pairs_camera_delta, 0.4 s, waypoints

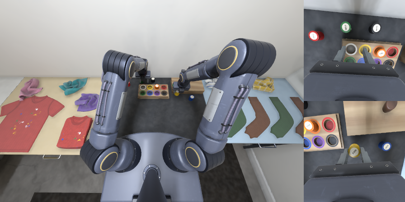R 201 -74 790, 0 30 95, 100 1 0, 37. L -66 -168 855, 0 31 95, 100 1 -1, 53. Base. Head 0 60. Camera 1552, 0 -50 -87

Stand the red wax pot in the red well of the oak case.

R: position x=-144 y=-49 z=+24 grip=-4 | L: position x=-138 y=-13 z=+23 rotation rx=-0.1 ry=+0.0 rz=+0.0 | base forward=+0 left=+0 turn_left=+0.0
